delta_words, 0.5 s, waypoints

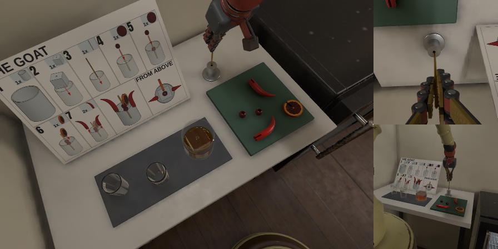R 38 472 459, -20 91 37, -87 0 -49, 4. Camera 610, -6 91 41, 100 7 0

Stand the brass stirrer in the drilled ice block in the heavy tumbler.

R left 9 up 59 near 44 tipaway 0 close 3
